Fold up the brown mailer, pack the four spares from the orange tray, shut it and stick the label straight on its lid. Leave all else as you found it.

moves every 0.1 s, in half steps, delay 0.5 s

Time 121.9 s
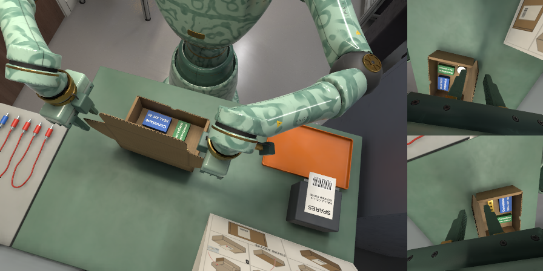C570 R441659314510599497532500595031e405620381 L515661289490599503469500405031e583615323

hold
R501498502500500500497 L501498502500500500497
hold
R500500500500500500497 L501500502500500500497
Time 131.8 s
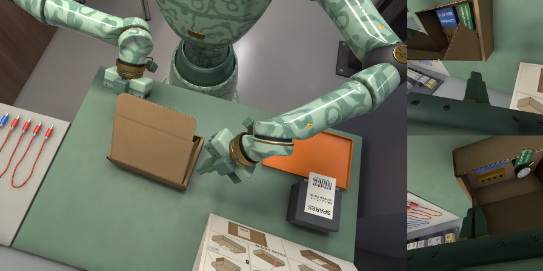C570 R456672321477573436593497462002e403620383 L507666283439579496560543433000e599615327

L428530531505508504500e440518495
L430536539501502502500e460514499
L454528536
L478520528
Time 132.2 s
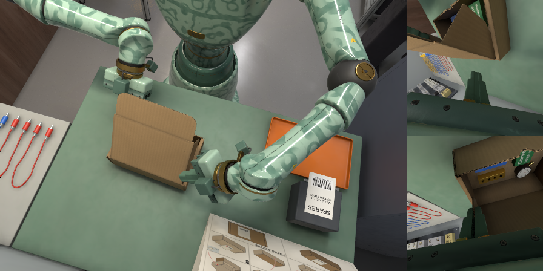C570 R456672321477573436593497462002e403620383 L495670282434572520541557429000e581622323

L495508515
hold
hold
hold
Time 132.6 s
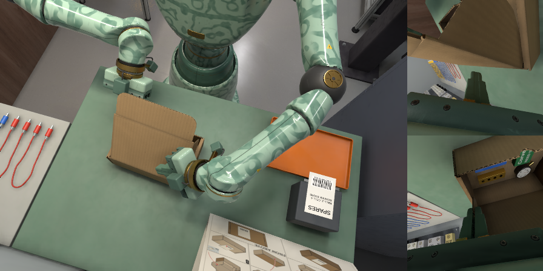C570 R456672321477573436593497462002e403620383 L481676290434570525537560429000e571626323

R500498500499500498524 L501500502
hold
hold
hold
R495486518
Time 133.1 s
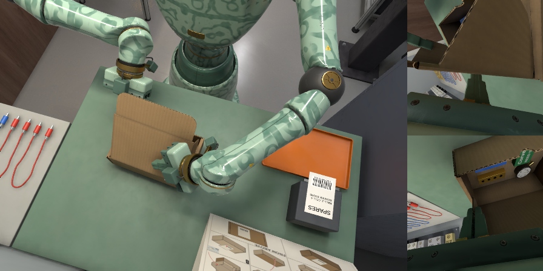C570 R456672321477573436593497462002e403620383 L480678291433570524537560429000e572626323

R484462546
R466456555503496501500
R447472543511488503500
R440484528518482503500
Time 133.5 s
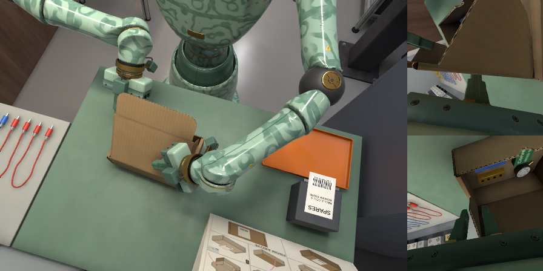C570 R456672320477573436593496462026e402620383 L481678291433570524537560429000e572626323

R445480518523476502500
R457470511525474503500
R465460505527474505500
R472454501527474505500
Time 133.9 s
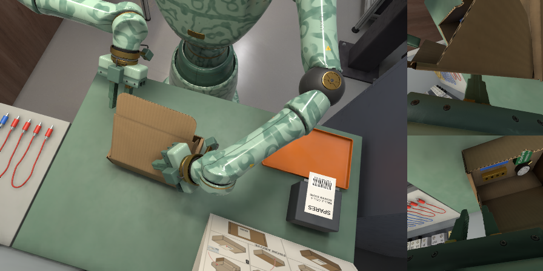C570 R451665329479574436593497465026e394616391 L481678291433570524537560429000e572626323

R476452499525474503500
R491452501519472507514
R517454504507470512500
R536456505499468517500
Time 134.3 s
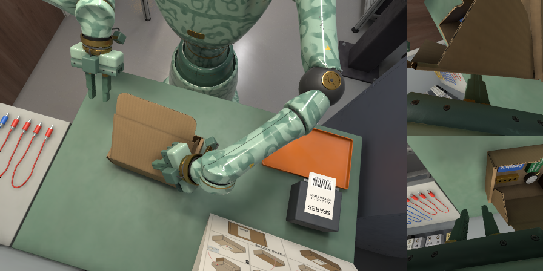C570 R440660332487584447598504482026e387609402 L481678291433570524537560429000e572626323

R542460507496466519500
R540460508495466518500
R542460507495468518500
R545464505495468518500
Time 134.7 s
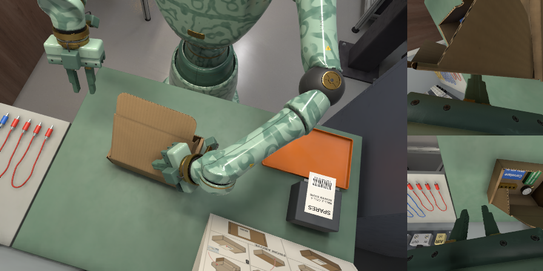C570 R437651332492591459599510503040e387603402 L480678291433570524537560429000e572626323

R549470500495466518500
R552478493495466518500
R552486489495468518500
R554494485495468518500
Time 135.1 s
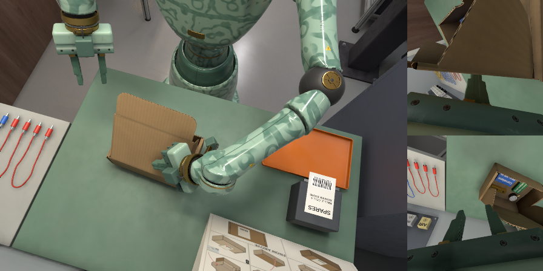C570 R445642334491588454594523527040e390597398 L481678291433570524537560429000e572626323

R555500482493466516500
R554504480493466516500
R551504480495468518500
R551504480493468519500
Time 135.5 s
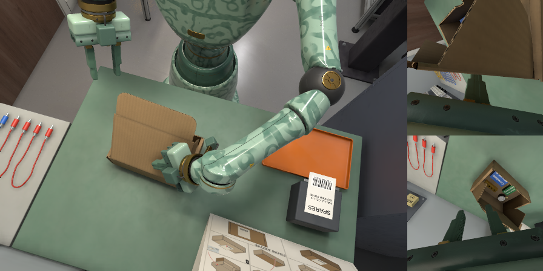C570 R456636333491585449580537547040e396593391 L481678291433570524537560429000e572626323

R553506479493466519500
R554506480493466516500
R554506480493468516500
R541504486496474512500
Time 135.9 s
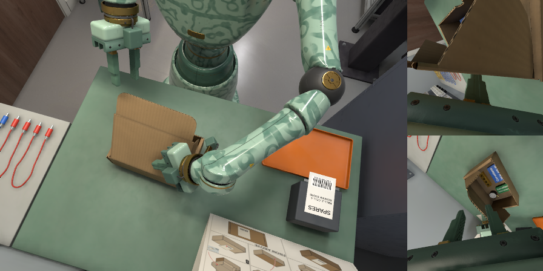C570 R468637329494582443561548563040e404594383 L481678291433571524537560429000e572626323

R519500493
R504498500498496501500
hold
hold
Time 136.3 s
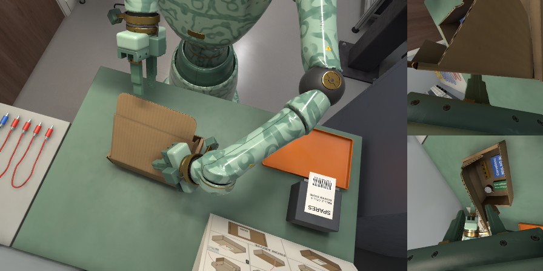C570 R479638324497579439537558573040e412597376 L481678291433571524537560429000e572626323

R499516487500500500490
R496534472
R496542464
R499540468497500499500
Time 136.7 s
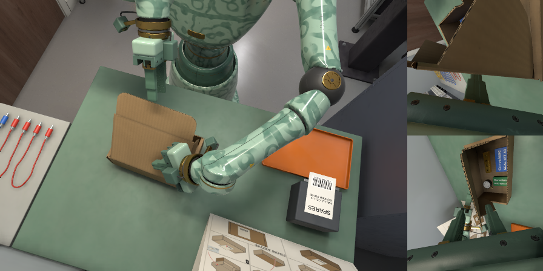C570 R483638322499578438527560575040e413598375 L480678291433570524537560429000e572626323

R500524481
hold
hold
R501498502500500500470
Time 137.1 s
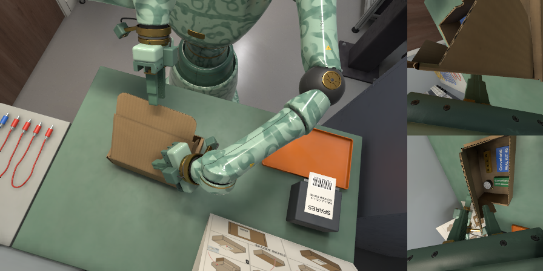C570 R482643318499578438527560575030e414604374 L481678291433570524537560429000e572626323

hold
hold
R498498501
R498500501498500501500
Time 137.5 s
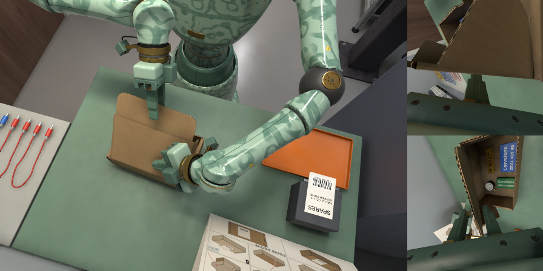C570 R482647314499578437527561574030e414607373 L481678291433570524537560429000e572626323

R500502504487500506500
R503506508476500510500
R503508508470500512500
R503510508470500512500
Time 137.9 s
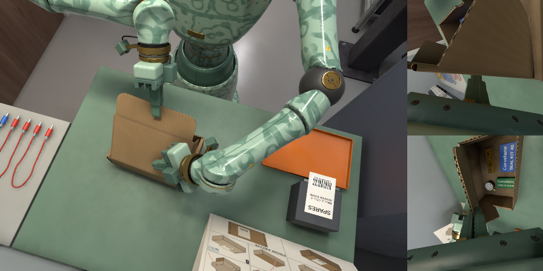C570 R482648314499578437527561575002e414607373 L481678291433570524537560429000e572626323

R502510506470500512500
R502510506470500512500
R500510504470500512500
R500512504470500512500 L500498500
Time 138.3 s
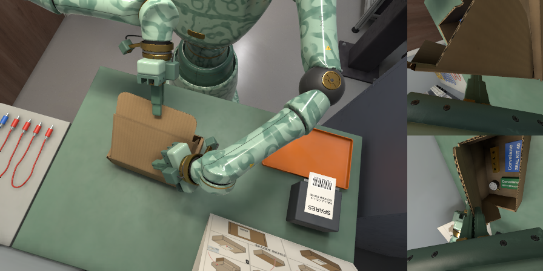C570 R483648316495567426524573565002e415608373 L481678291433571524537560429000e572626323

R502512503468500513500
R501512502468500513500
R501512502470500512500
R501512502471500511540
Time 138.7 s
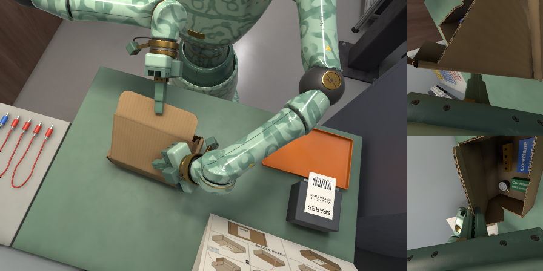C570 R483651317490547412516588545002e417613372 L481678292433571524537560429000e572626323

R500508500481500507540
R500504500492500503530
hold
R500498504504500500500
